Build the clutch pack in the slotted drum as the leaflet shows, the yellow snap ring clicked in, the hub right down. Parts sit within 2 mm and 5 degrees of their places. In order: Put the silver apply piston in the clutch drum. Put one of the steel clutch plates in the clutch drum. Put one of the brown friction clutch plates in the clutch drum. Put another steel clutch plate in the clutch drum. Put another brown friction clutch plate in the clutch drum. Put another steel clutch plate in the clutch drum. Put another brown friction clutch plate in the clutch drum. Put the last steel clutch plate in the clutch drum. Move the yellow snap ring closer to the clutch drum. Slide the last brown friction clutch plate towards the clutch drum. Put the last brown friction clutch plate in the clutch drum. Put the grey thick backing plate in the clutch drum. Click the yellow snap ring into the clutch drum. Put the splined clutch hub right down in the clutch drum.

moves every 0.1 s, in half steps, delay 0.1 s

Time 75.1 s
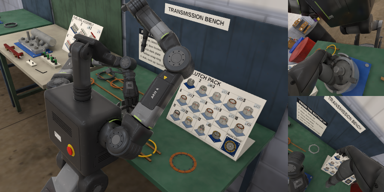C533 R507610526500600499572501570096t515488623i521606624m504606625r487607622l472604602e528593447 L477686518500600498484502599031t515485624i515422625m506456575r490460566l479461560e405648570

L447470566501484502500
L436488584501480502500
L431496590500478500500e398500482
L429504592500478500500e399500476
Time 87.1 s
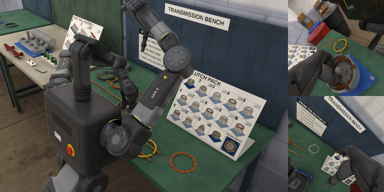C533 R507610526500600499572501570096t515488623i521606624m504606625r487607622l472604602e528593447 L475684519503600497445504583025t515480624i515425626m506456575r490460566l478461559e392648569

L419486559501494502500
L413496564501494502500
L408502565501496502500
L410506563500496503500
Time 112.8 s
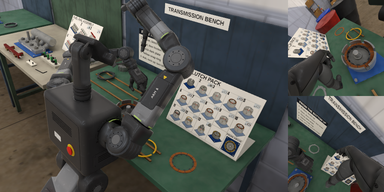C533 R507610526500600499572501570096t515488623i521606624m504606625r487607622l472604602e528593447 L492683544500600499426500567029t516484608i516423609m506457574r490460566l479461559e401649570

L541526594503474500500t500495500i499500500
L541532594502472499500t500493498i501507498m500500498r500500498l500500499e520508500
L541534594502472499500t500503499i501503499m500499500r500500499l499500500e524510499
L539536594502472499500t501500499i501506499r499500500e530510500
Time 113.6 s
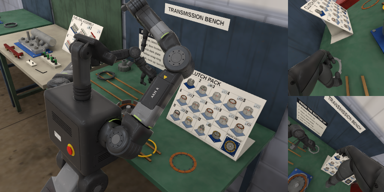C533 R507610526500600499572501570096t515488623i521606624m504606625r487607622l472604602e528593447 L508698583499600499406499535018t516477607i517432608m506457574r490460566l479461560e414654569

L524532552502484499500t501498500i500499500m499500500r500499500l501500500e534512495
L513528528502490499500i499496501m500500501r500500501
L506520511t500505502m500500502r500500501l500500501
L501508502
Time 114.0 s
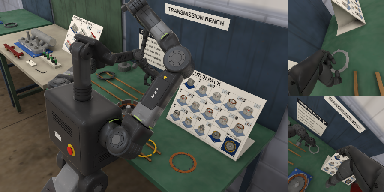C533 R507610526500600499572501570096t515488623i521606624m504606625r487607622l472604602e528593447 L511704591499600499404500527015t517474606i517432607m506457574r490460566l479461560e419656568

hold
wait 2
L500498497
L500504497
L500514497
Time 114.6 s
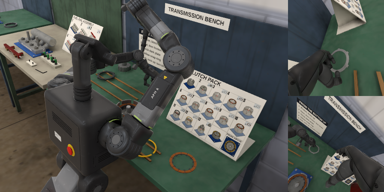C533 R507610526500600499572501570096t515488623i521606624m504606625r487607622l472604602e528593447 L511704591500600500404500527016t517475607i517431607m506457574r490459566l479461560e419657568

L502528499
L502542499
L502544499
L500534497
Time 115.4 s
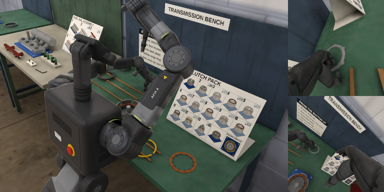C533 R507610526500600499572501570096t515488623i521606624m504606625r487607622l472604602e528593447 L512715591500600500404500527016t517475607i517431607m506457574r490459566l479461560e420662567

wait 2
L500502497t500497500i500502501
L500504497t500495500i500505501
L500504497
Li501505500
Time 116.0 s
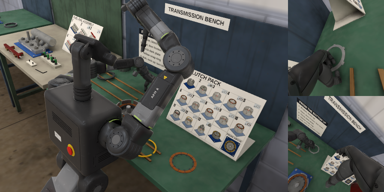C533 R507610526500600499572501570096t515488623i521606624m504606625r487607622l472604602e528593447 L512716591500600500404500527010t517471607i517435608m506457574r490459566l479461560e420662567

Li501505500
Lt500499500i501505500
Lt500498500i500505500
Lt500497500i500505500
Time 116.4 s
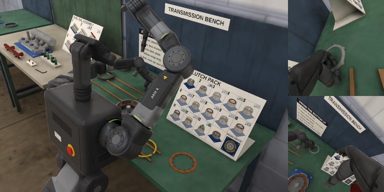C533 R507610526500600499572501570096t515488623i521606624m504606625r487607622l472604602e528593447 L512716591500600500404500527005t517469607i518440608m506457574r490459566l479461560e420662567

Lt500496500i500505501
Li500504501
Lt500497500
Lt500500499i500501499
Lt501498498i501504498m500500498r500500498l500500499
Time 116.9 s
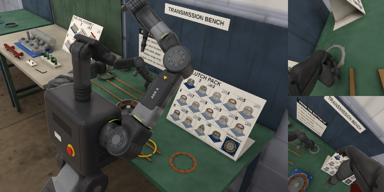C533 R507610526500600499572501570096t515488623i521606624m504606625r487607622l472604602e528593447 L512716591500600500404500527001t517466606i519444608m506457574r490459566l479461560e420662567

Li501504497m500500497r500500497l500500497
Lt501496498i501505498m500500497
L498498497502500503500m500500497r500500497l501500497
L498496497502500506500t500495498i501506498m500500497r500500497l501499498
L499490496502500509500t500494497i501506497m500500497l501499498
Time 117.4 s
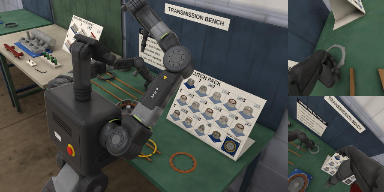C533 R507610526500600499572501570096t515488623i521606624m504606625r487607622l472604602e528593447 L512716591498600500404498527001t518466607i519444608m506456570r490460562l479461556e421662567

L500484497504500512500t500493497i501507497m500500497r500500497l500500498
L502480499505500514500t500492496i501508496m500500497l500500498
L499482498504500512500
L494486502503498508500m500500497r500499498l500499498
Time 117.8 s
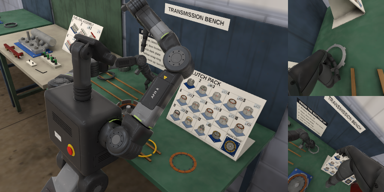C533 R507610526500600499572501570096t515488623i521606624m504606625r487607622l472604602e528593447 L511713591490599503404489527001t517466607i519445608m506456566r490460559l479460554e424659567

L484492509502498506500
L473494521501496502500
L465496527500492500500t501492496m500499498r499499498l500499499e476492505
L460496530500492500500
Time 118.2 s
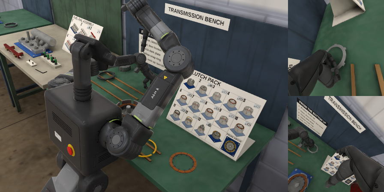C533 R507610526500600499572501570096t515488623i521606624m504606625r487607622l472604602e528593447 L506713595488599503404487524001t517466607i519445608m506456564r490459557l479459552e421658568

L460494530500492500500
L459498529500492500500
L460498530500492500500
L460496530500492500500
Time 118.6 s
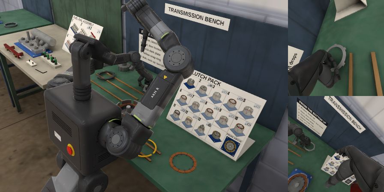C533 R507610526500600499572501570096t515488623i521606624m504606625r487607622l472604602e528593447 L498712602487599502403487518001t517466607i519445609m506455563r490458556l478458551e415657569

L460496530500492500500
L459498526501490502500
L461498517501492502500
L461496502500494500500
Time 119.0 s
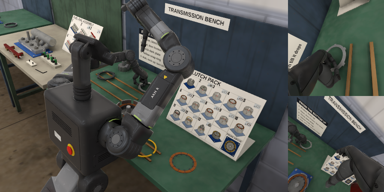C533 R507610526500600499572501570096t515488623i521606624m504606625r487607622l472604602e528593447 L490712608487599502402487512001t517466607i519445609m506455563r490458556l478458551e409657569

L462496486500496500500
L464496472500496500500e444490500
L462496463
L461496459499500498500
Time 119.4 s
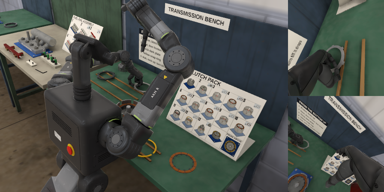C533 R507610526500600499572501570096t515488623i521606624m504606625r487607622l472604602e528593447 L482712604487599501401487509002t518467607i518444609m506455563r490458556l478458551e398656569

L463498461
L463498461499502496500
L461498462499502496500
L462498463498500494500i502511493r500499499
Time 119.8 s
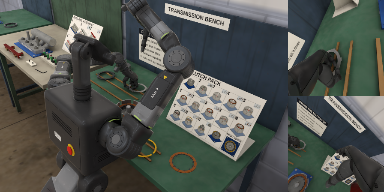C533 R507610526500600499572501570096t515488623i521606624m504606625r487607622l472604602e528593447 L475712596490599501401490510000t518461605i520450606m506455563r490458556l478458551e387656567

L467496467498500494500t500497499i501503499l500500499
L474498472500500493500t500496499i501503499m500499500
L483500481t499499502i499499502m500501512r500502510l501503508
L490502490500500493500t499497501
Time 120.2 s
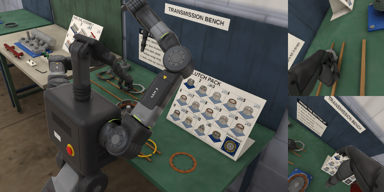C533 R506610526500600499572501570096t515488623i521606624m504606625r487607622l472604602e528593447 L469712591494600501401494510000t518461605i520449607m506456565r490458557l478459552e378656565

L496504495498500491500i499500501
Lt500499499i500502499
L500500497500500497500t501498498i501504498m500500499r500500499l500499499
Lt501498499m500500497r500500497l500499498
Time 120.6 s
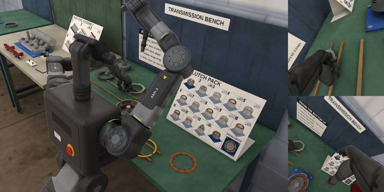C533 R507610526500600499572501570096t515488623i521606624m504606625r487607622l472604602e528593447 L469713591498600500401498510000t517460606i519448608m507457574r490460565l479461559e376656564

hold
Lt500498499m500500498r500500498l501500498
Lt500501499i500499499
Lt499508501i498490501m500500501r500500501l500500501
Lt499514500i497482500m500500502r500500502
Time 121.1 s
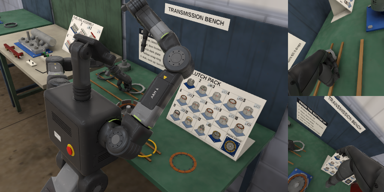C533 R507610526500600499572501570096t515488623i521606624m504606625r487607622l472604602e528593447 L469713590498600500400498510000t517462606i519447607m507457571r490460563l479461556e376656564

Lt499515501i497482500
Lt500511500m500500502r500500502l500500502
Li499494500r500500502
hold
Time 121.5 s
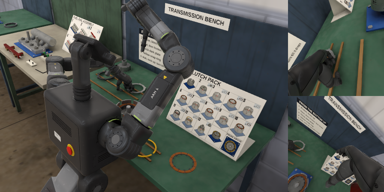C533 R507610526500600499572501570096t515488623i521606624m504606625r487607622l472604602e528593447 L469713590498600500400498510019t517477607i517429607m507457574r490460565l478461559e376656564

hold
L500488497
L500476497
L500460497500500497500
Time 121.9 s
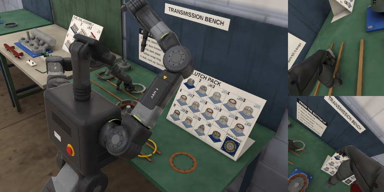C533 R507610526500600499572501570096t515488623i521606624m504606625r487607622l472604602e528593447 L469712590498600500400498510021t517478607i517428608m507457574r490460566l478461559e376656564

L500446497i500501500
L499446498
L500460497
L500478497
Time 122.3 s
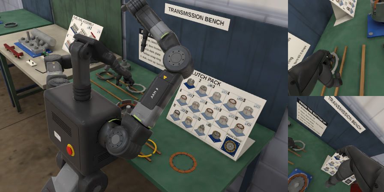C533 R507610526500600499572501570096t515488623i521606624m504606625r487607622l472604602e528593447 L469702591500600500400500510020t517478607i517429608m507457574r490460566l478461559e375654564

hold
L500496497
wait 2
Lt500501502i500498503
Lt500507510i498490512
Lt502519517i498477517
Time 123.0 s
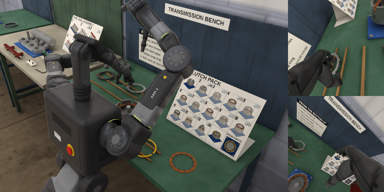C533 R507610526500600499572501570096t515488623i521606624m504606625r487607622l472604602e528593447 L469701591500600500400500510022t517479608i517427610m507457574r490460566l478461559e375654564

Lt500529514i499471512
Lt499525506i501481504
Lt497516500i501489499
hold
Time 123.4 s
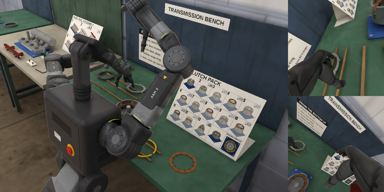C533 R507610526500600499572501570096t515488623i521606624m504606625r487607622l472604602e528593447 L469702591500600500400500510065t517508624i515398625m507457574r490460566l478461559e375654564

hold
hold
hold
L503496500499504498500t500499500i500506502
L507496502499508498500t500494501i500512502
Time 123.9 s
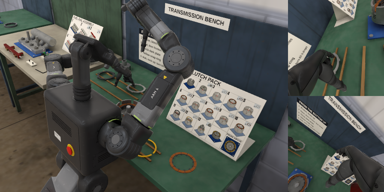C533 R507610526500600499572501570096t515488623i521606624m504606625r487607622l472604602e528593447 L469701591500600500401500511071t515512623i515395624m507457574r490460566l478461559e375654564

L514494505500514500500t500489501i500516501
L520494507500522500500t500485501i500512500
L528492514500530500500t500487500i500510499
L532490516500534500500t500488500i500510500
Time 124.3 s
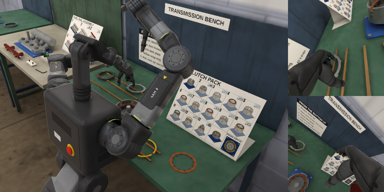C533 R507610526500600499572501570096t515488623i521606624m504606625r487607622l472604602e528593447 L473701593500600499403500525047t515497624i515412625m507457574r490460566l478461559e382655566

L535490516503536500500t500494500i500506500
L532490516502536499500t500494500i500505500
L532490516500534500500t500496500e577494512
L532488516500534500500t500496500
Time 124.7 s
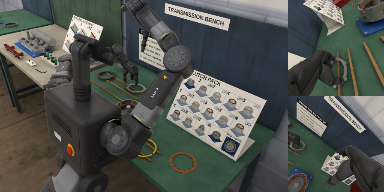C533 R507610526500600499572501570096t515488623i521606624m504606625r487607622l472604602e528593447 L480700597500600499413501549035t515489624i515420625m507457574r490460566l478461559e397656569

L532490516503534500500t500497500i500504500
L530494513500532500500t500485498i501517498m500500498r500500498l501500498
L523500510500524500500t500497500i500503500m499500500r500501500l501500500
L518506507500518500500t500502500i500495500r500500501
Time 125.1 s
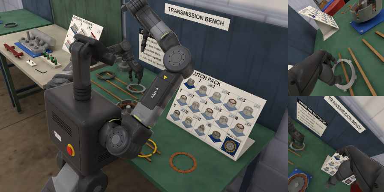C533 R507610526500600499572501570096t515488623i521606624m504606625r487607622l472604602e528593447 L486699600501600499425501567020t515479624i516431624m506457573r490460565l479461558e413655569

L510512503503510500500m500500501r500500501
L504514499501506502500
L500510497
L500502497
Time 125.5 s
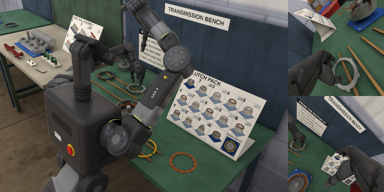C533 R507610526500600499572501570096t515488623i521606624m504606625r487607622l472604602e528593447 L487702601500600499429500571032t515486624i515421625m506457574r490460566l479461559e417655569

hold
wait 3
L499506498
L497518500
L497534500
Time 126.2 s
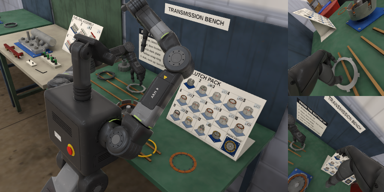C533 R507610526500600499572501570096t515488623i521606624m504606625r487607622l472604602e528593447 L487703601500600500429500570032t515486624i515421625m506457574r490460566l479461559e417656569

L499540498502500499500
L500534497
L500522497
L499508498
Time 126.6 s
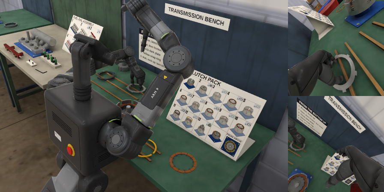C533 R507610526500600499572501570096t515488623i521606624m504606625r487607622l472604602e528593447 L487710602500600500429500570032t515486624i515421625m506457574r490460566l479461559e417660568

hold
hold
Lt498510500i505491500m499504492r500502492l500502495
Lt496520500i505492502m499503490
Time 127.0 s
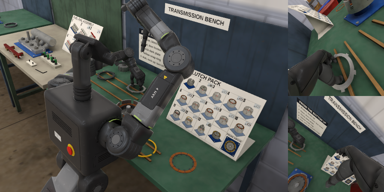C533 R507610526500600499572501570096t515488623i521606624m504606625r487607622l472604602e528593447 L487711602500600500429500570034t515487624i516419625m506458573r490460565l479461558e417660568

Lt496522499i505485500r500502494l500501496
Lt497518498i503485499
Lt497521495i504478497
Lt497526492
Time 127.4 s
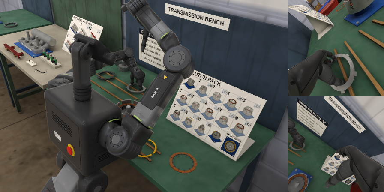C533 R507610526500600499572501570096t515488623i521606624m504606625r487607622l472604602e528593447 L487711602501600500429500570045t512497626i520415627m505460564r490462559l479462554e417660568

Lt497534487i504478496
Lt499533487
Li503478496
Lt499528489i501478497
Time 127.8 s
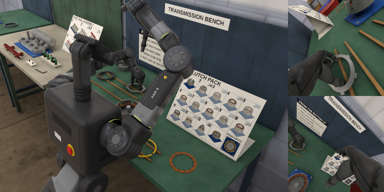C533 R507610526500600499572501570096t515488623i521606624m504606625r487607622l472604602e528593447 L487711602501600500429501570047t511501625i521419627m505460564r490462559l479462554e418660568

hold
hold
L499490496
L500480493501498502500
L499460478
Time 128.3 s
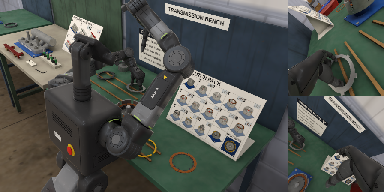C533 R507610526500600499572501570096t515488623i521606624m504606625r487607622l472604602e528593447 L487710601501600500429501570047t510502625i520420627m505460564r490462559l479462554e417659568

L496448458502498499500e453478508
L494442432503496498500
L491446409503496498500
L491448396502494496500
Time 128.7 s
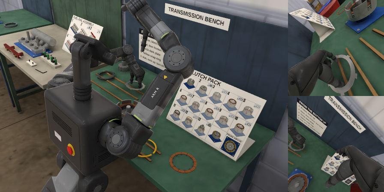C533 R506610526500600499572501570096t515488623i521606624m504606625r487607622l472604602e528593447 L486701592501600502427500569047t510502625i521420627m505460564r490462559l479462554e404656569

L493448395502494496500
L493448395502494496500
L493450395502496496500e459480496
L492452393502494496500e466478495
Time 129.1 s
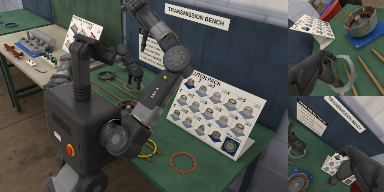C533 R507610526500600499572501570096t515488623i521606624m504606625r487607622l472604602e528593447 L485691571504600504425500566047t511502625i521420627m505460564r490462559l479462554e392653569

L492454393500494497500e475480497
L492462390500494497500e480484497
L491472389503496498500
L491480389503496498500
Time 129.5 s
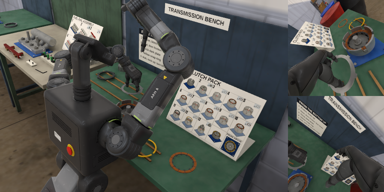C533 R507610526500600499572501570096t515488623i521606624m504606625r487607622l472604602e528593447 L483683549505600506422501562047t511502625i521420627m505460564r490462559l479462554e388649568

L491486386502494496500
L492490390
L492494400500496497500
L494500419500496497500
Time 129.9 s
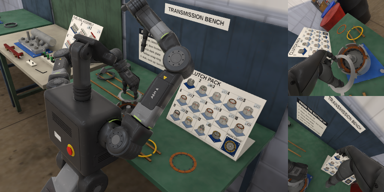C533 R507610526500600499572501570096t515488623i521606624m504606625r487607622l472604602e528593447 L481681527507599508420501560047t511502625i521420627m505460564r490462559l479462554e391647569

L494504436500496497500
L497508460
L499510478
L500508490
